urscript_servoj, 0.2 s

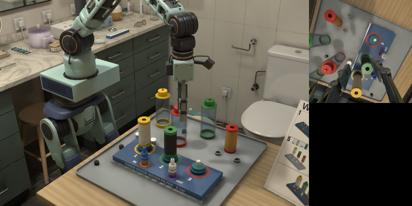R joints -13 39 -33 78 21 69 -60, 595 -74 219, 1 0 -100, 62 -78 0, 60. Torso joints 435. Base. Camera 1167 -946 794, -55 70 -47, 79 61 -2
servoj([-0.2275, 0.6726, -0.5702, 1.3666, 0.3733, 1.2052, -1.0438])
rq_move(144)
set_torso([0.435])
set_base([0.000, 0.000, 0.0000])

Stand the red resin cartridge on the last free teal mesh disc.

servoj([-0.2416, 0.7378, -0.5007, 1.2401, 0.3514, 1.2527, -1.1201])
